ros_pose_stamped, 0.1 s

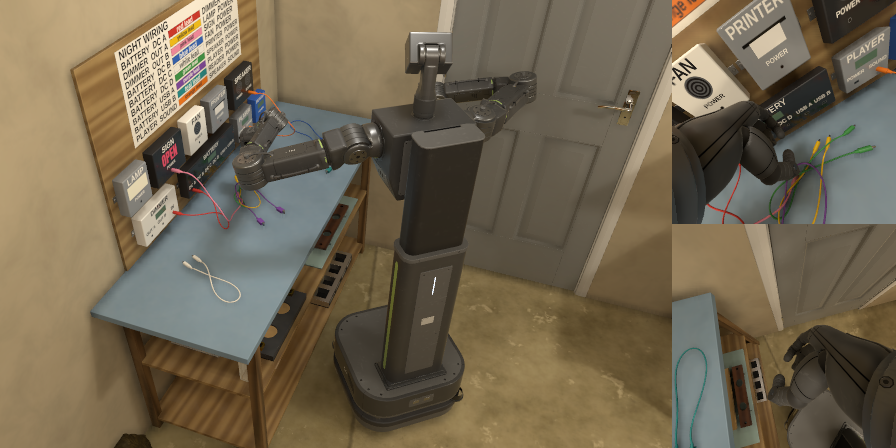R 465 -188 943, 33 62 -71, 22 -78 -59, 12, tips 14 22 91, 14 57 92, 5 36 62, -8 34 55, -18 33 50. L 490 432 949, 23 -3 -97, -60 -79 -12, 10, tips 14 -23 91, 15 -55 92, 5 -36 63, -8 -34 55, -18 -33 50. Base. Camera -1336 772 2120, 72 -27 -64, -32 -95 3
right_pose: {position: {x: 0.4649, y: -0.1877, z: 0.9429}, orientation: {x: -0.923, y: -0.049, z: -0.195, w: 0.327}}
right_gripper: {position: 0.0120}
right_thumb: {thumb_x: 0.0144, thumb_y: 0.0221, thumb_z: 0.0906}
right_index: {index_x: 0.0144, index_y: 0.0572, index_z: 0.0919}
right_middle: {middle_x: 0.0049, middle_y: 0.0362, middle_z: 0.0622}
right_ring: {ring_x: -0.0083, ring_y: 0.0338, ring_z: 0.0553}
right_little: {little_x: -0.0182, little_y: 0.0327, little_z: 0.0500}
left_pose: {position: {x: 0.4896, y: 0.4318, z: 0.9487}, orientation: {x: -0.939, y: 0.322, z: -0.116, w: 0.024}}
left_gripper: {position: 0.0097}
left_thumb: {thumb_x: 0.0144, thumb_y: -0.0234, thumb_z: 0.0905}
left_index: {index_x: 0.0145, index_y: -0.0550, index_z: 0.0918}
left_middle: {middle_x: 0.0054, middle_y: -0.0364, middle_z: 0.0628}
left_ring: {ring_x: -0.0085, ring_y: -0.0340, ring_z: 0.0552}
left_little: {little_x: -0.0183, little_y: -0.0330, little_z: 0.0496}
base: {forward: 0.0000, left: 0.0000, turn_left: 0.000}

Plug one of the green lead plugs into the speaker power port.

right_pose: {position: {x: 0.4621, y: -0.1871, z: 0.9445}, orientation: {x: -0.923, y: -0.050, z: -0.196, w: 0.327}}
right_gripper: {position: 0.0122}
right_thumb: {thumb_x: 0.0144, thumb_y: 0.0219, thumb_z: 0.0907}
right_index: {index_x: 0.0144, index_y: 0.0573, index_z: 0.0919}
right_middle: {middle_x: 0.0048, middle_y: 0.0362, middle_z: 0.0617}
right_ring: {ring_x: -0.0085, ring_y: 0.0341, ring_z: 0.0548}
right_little: {little_x: -0.0178, little_y: 0.0330, little_z: 0.0492}
left_pose: {position: {x: 0.4871, y: 0.4326, z: 0.9498}, orientation: {x: -0.939, y: 0.322, z: -0.118, w: 0.024}}
left_gripper: {position: 0.0099}
left_thumb: {thumb_x: 0.0144, thumb_y: -0.0234, thumb_z: 0.0908}
left_index: {index_x: 0.0144, index_y: -0.0551, index_z: 0.0919}
left_middle: {middle_x: 0.0053, middle_y: -0.0365, middle_z: 0.0629}
left_ring: {ring_x: -0.0085, ring_y: -0.0340, ring_z: 0.0550}
left_little: {little_x: -0.0180, little_y: -0.0330, little_z: 0.0501}
base: {forward: -0.0191, left: 0.0116, turn_left: -0.091}
